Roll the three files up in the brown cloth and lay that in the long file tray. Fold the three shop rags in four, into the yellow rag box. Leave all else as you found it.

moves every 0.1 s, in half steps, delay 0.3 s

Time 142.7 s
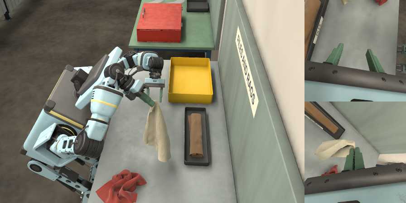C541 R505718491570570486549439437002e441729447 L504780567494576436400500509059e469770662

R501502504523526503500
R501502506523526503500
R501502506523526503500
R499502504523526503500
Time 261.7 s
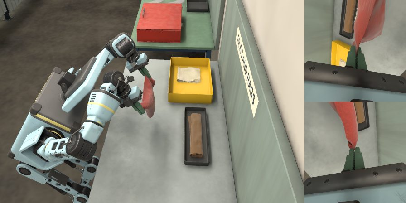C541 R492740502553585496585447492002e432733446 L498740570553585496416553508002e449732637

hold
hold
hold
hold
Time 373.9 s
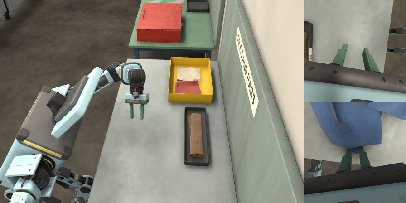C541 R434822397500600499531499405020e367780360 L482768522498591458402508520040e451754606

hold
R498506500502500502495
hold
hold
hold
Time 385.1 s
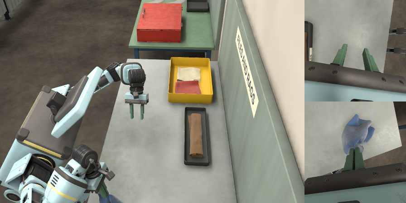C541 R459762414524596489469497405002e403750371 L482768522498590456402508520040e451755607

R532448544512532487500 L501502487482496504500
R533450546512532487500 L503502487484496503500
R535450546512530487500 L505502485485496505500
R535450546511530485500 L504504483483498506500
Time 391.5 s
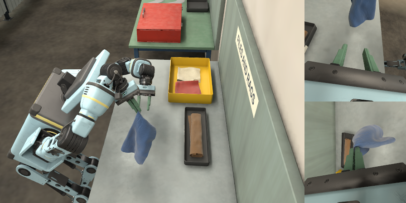C541 R489726489548587486414543473002e425723447 L489772542491559420401500511040e459773647

hold
hold
hold
hold
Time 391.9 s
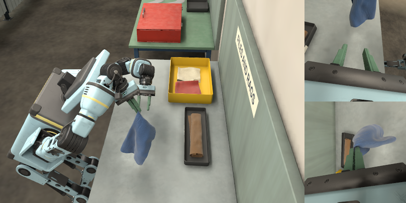C541 R489726489548587486414543473002e425723447 L489772542491559420401500511040e459773647

hold
hold
hold
hold
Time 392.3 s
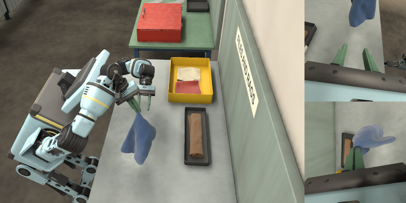C541 R489726489548587486414543473002e425723447 L489772542491559420401500511040e459773647

hold
hold
hold
R500500500492486502500 L500504498
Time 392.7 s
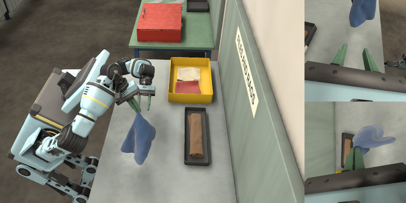C541 R489726489548587486414543473002e425723447 L489772542491559420401500511040e459773647

R500498500484472503500 L501508496
R500498502483468506500 L501508494
R500498502483470506500 L501508494
R500500502483468506500 L501510496
R500498502482468504500 L501510496498498500500
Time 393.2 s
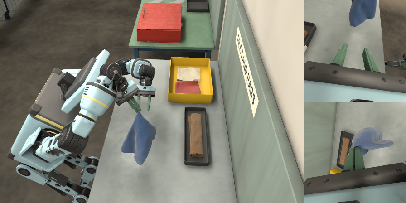C541 R489726490548587486419538456002e426724447 L489773542491559420401500512040e459773647

R500498502480468504500 L501508496
R500498502481468506500 L499508496
R500500502483468506500 L499508494
R500500500483468506500e496498499 L501508494
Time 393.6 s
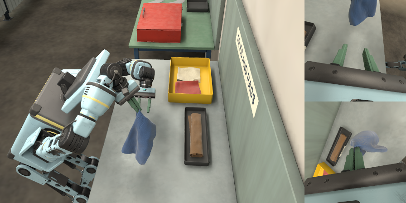C541 R489725490548586486431527433002e426724448 L489775541491558419401500511040e459775647

R500498500482466504500 L501508496
R500498502482468504500 L499508496
R500498502481468506500 L499508496
R500500502481468506500 L501510496
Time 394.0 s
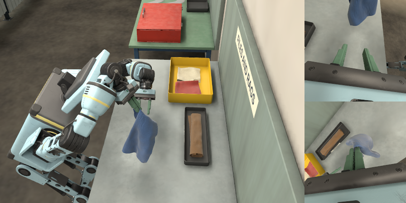C541 R489725490548587486450514415002e426724448 L490777539491558419401500511040e460776646

R500500502483468506500 L501510494498498500500
R500498502482468504500 L501508494
R500498502482468504500 L501508496
R500498502483468506500 L501508496
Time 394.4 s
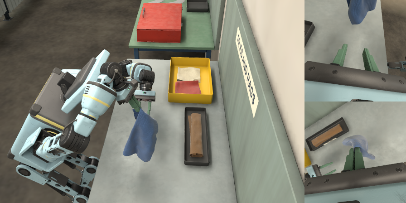C541 R490725491548587486472500404002e427724449 L489779538491557419401500510040e460777646

R502500502481468506500e498496502 L501508496
R502500502480468504500 L501508496
R498498502482468504500 L499508494
R498498500483468506500 L499510494
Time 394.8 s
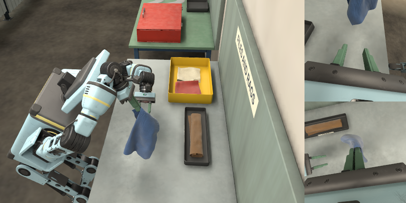C541 R490725491548587486497486401002e427724449 L490781537492557418400500510040e460778646

R500498500483468506500 L501510496
R502500502483468506500 L501508496498498498500
R502500502483468506500 L501508494
R500498502480468504500 L501508496
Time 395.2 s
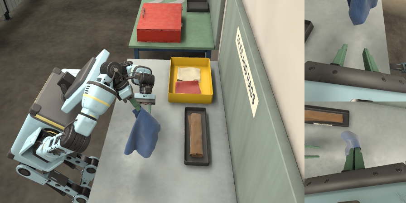C541 R490724491548587487522473406002e428724449 L490783536492557418400500510040e460779645

R500498502480468504500 L501508494
R500498502483468506500 L499508494
R500500502483468506500e496496501 L499508496
R498500502482468504500 L501508496
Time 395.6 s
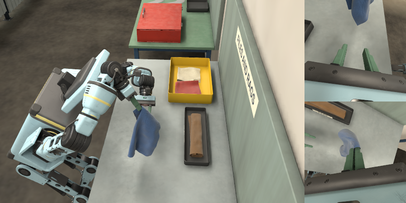C541 R490724492548586486545462419002e428724450 L490784535493556418400500509040e460780645

R498498500482468504500 L501508496
R500498500483470506500 L501508496
R502500500491482504500 L499506496498500500500
R502500502496494501500 L500502498
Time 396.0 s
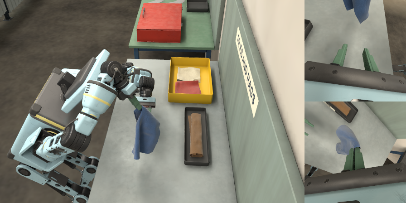C541 R490724492548586487564455438002e428724450 L490786534493556418400500509040e461781645

R500500500
hold
hold
hold
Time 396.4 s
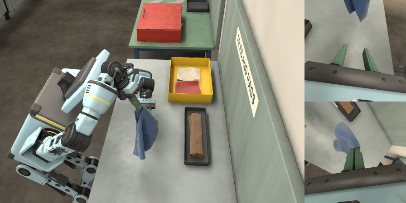C541 R490724492548587487570453446002e428724450 L490787533493556417400500509040e461782644

hold
hold
hold
hold
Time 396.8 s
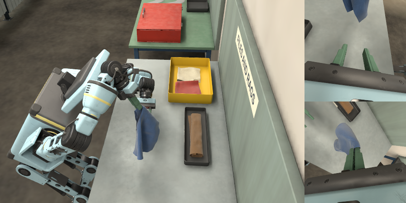C541 R490724492548587487570453446002e428724450 L490787533493556417400500509040e461782644

hold
hold
hold
hold
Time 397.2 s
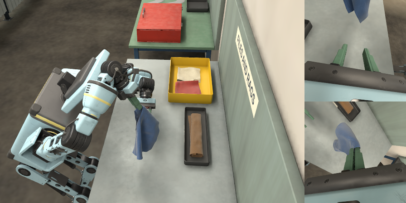C541 R490724492548587487570453446002e428724450 L490787533493556417400500509040e461782644

hold
hold
hold
hold
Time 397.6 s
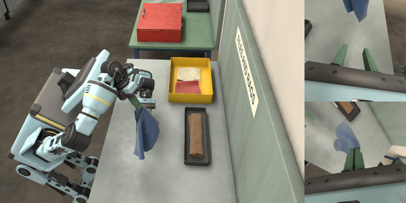C541 R490724492548587487570453446002e428724450 L490787533493556417400500509040e461782644

hold
hold
hold
hold
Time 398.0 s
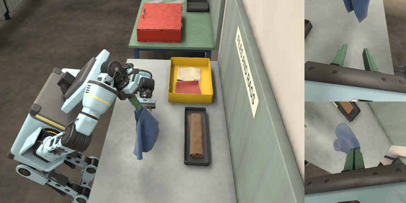C541 R490724492548587487570453446002e428724450 L490787533493556417400500509040e461782644

hold
hold
hold
hold
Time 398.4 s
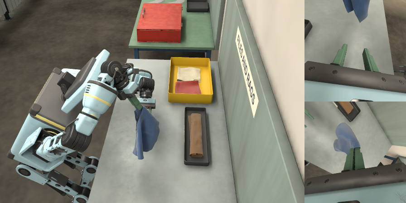C541 R490724492548587487570453446002e428724450 L490787533493556417400500509040e461782644

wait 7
L504500479500510500500e511494477
L505500458500522500500
L507500449502528500500
L507500449500528500500
L506498452500526500500
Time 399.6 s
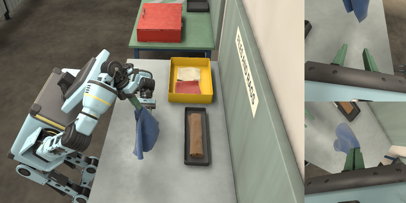C541 R490724492548587487570453446002e428724450 L490787530488556418401500514040e463781639

L506500452500526500500
L508498451500526500500
L508500451500526500500
L508498451500528500500
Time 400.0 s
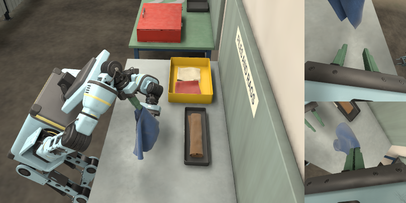C541 R490724492548587487570453446002e428724450 L492787519471556422406500535040e468781621

L507500456500526500500
L502500473500514498500
hold
hold
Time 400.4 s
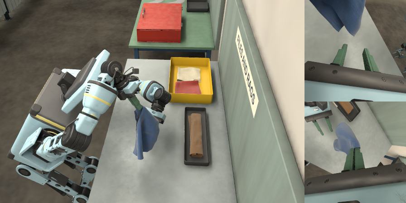C541 R490724492548587487570453446002e428724450 L493786509455556430416500554040e469778600

L502500502
hold
hold
hold
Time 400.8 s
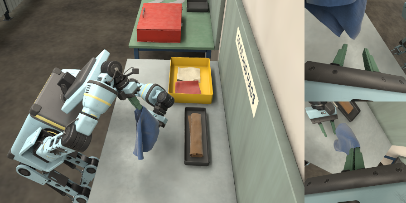C541 R490724492548587487570453446002e428724450 L493786507453556432418500557040e469778598

hold
hold
hold
hold
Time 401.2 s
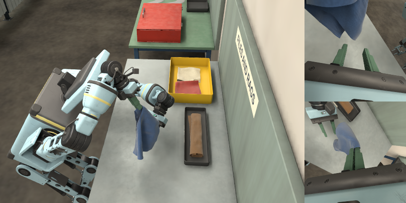C541 R490724492548587487570453446002e428724450 L493787507453556432418500557040e469778598

hold
hold
hold
L498514498490500508497e502520508
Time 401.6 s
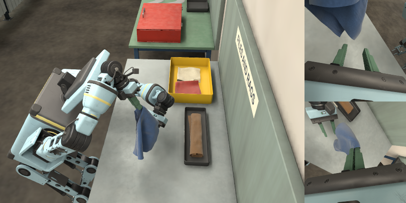C541 R490724492548587487570453446002e428724450 L493787507453556432418500557040e469778598

L497526495479500515500e501544514
L497530495475500518497
L494526493475500518495
L492522492475500516500
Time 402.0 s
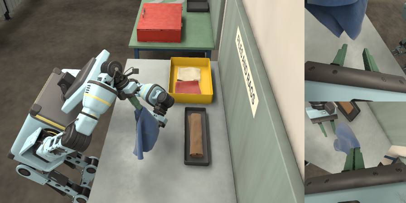C541 R490724492548587487570453446002e428724450 L493789506451551429418500557037e469783600

L490518492475500516497
L492512492475500518500
L492510492477500515500
L492508490486500509500
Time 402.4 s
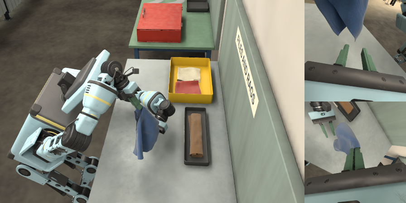C541 R490724492548587487570453446002e428724450 L491794505445530422418500557029e467795601

L489506486
L485504481
L483506477500500500497
L482506473
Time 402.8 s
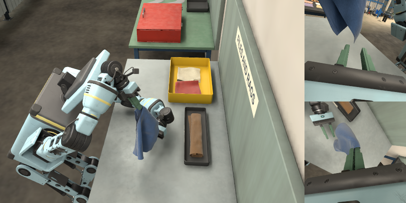C541 R490724492548587487570453446002e428724450 L490796503443513419418500557029e466802600

L481504471e499498488
L479502468
L479502470
R500500500 L487502480
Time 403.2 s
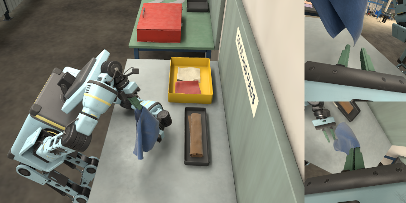C541 R490724492548587487570453446002e428724450 L486797497443513419418500557026e465803598

hold
hold
hold
L500500500500500500493
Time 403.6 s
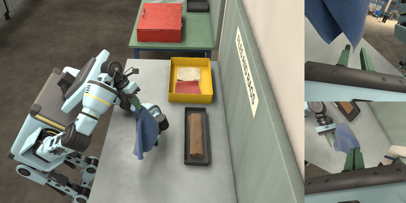C541 R490724492548587487570453446002e428724450 L482797492443513419418500557026e465803595

hold
L500500498
hold
hold
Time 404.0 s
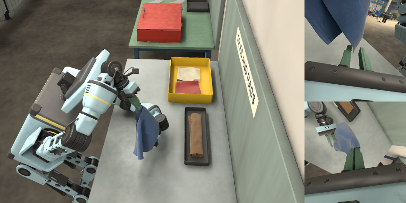C541 R490724492548587487570453446002e428724450 L482797492443513419418500557019e465803595

L500500500500500500493
hold
L498500500500500500495
hold
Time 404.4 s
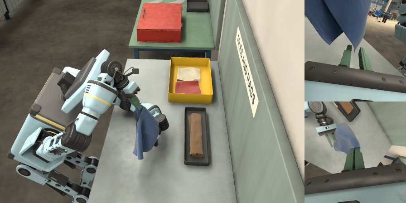C541 R490724492548587487570453446002e428724450 L482797492443513419418500557012e465803595

L500500498
L500500498500500500495
hold
hold
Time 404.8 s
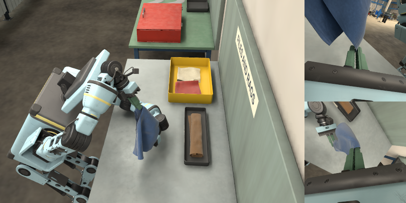C541 R490724492548587487570453446002e428724450 L482797492443513419418500557005e464803595

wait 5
R500502500 L504492518509498494500
R498506498 L507482533518496488500
R498510498 L509476543522494487500
R497514497 L508472543522494487500
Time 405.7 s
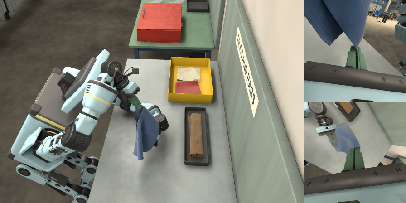C541 R490724492548587487570453446002e428724450 L482797493444516419418500557001e465802597

R499516494 L508468545520494487500e512448546
R499516494 L509464549522494487500
R497522495505494503500 L510458555523492485500
R497526495510490508500 L509452559527488484500
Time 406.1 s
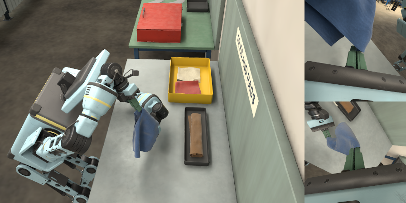C541 R490727491548587487570453446002e428726448 L484791502451535420415500553001e468793607

R497532495510490510500 L510446563529486483500
R497536495510488508500e499522469 L511440567529488483500e491416545
R497536495510488508500 L510440565529488483500
R495536495510488510500 L509440561529486483500
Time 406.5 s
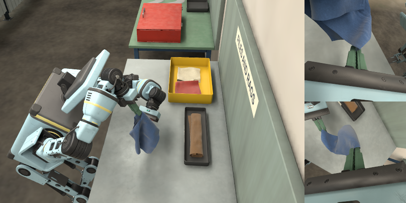C541 R489733490545589494575459448002e429730443 L487780516463556425411501545001e469778618

R495538497508488510500 L510446555527486482500
R498536498506490511500 L509450549524484480500
R498536500505490511500 L508452545524484478500
R498538500505490511500 L508452545524484478500e476434511
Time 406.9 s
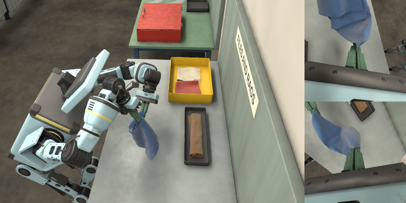C541 R488741489539592505582468452002e429736437 L489767529479574436407505536001e465761624

R498536500505490511500 L507454541524484478500
R498532500505490511500 L507456539524484478500
R498526500505488513500 L506458538524484480500
R498518500505488511513 L508460537522484481500
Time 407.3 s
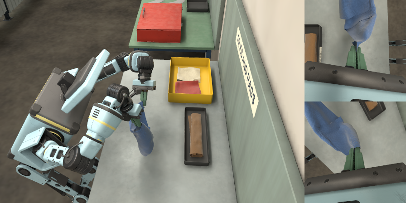C541 R488749489531595511587477457002e431741434 L491757539500586449405515526001e460748627

R498512500506490509500 L507462531520486481500
R500506500508490508518 L506466527521488483500
R500504500508490508500 L508466527519488484500
R500504500508490507503 L508464529519488484500e474462495
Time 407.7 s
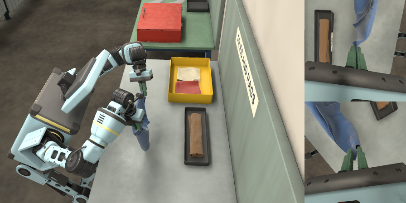C541 R487753489522596517592485464015e433745434 L492748547519592466405526518001e455738627

R501504506513490505500 L507458541517488484500
R502508510519490504503 L505448552515490486500
R501516516521490504500e499522486 L510440563513490487500
R502520520521488504500 L510436572513490487500
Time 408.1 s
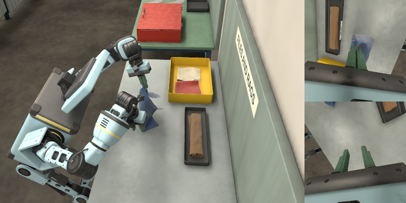C541 R487754490515595526595493471032e434747433 L494740554533593481408535514001e450730625

R501522524523488503500 L509436576513490487500
R502524528523488503505 L509440570513490487500
R503526530523490503500 L508456554516490488500
R501528533523490503500 L506472536514492489500e494492499
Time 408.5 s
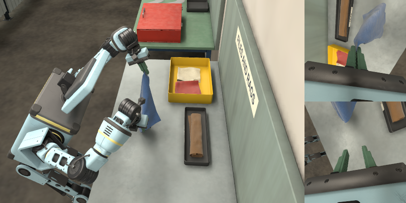C541 R488758494510590543598499479035e434753430 L496726569543590493410543511001e445724628

R500532539524492499500 L504486518508494492500e502500500
R504536548528494496500
R505540558531494493500 L500504500
R504544567531496493500 L500508500
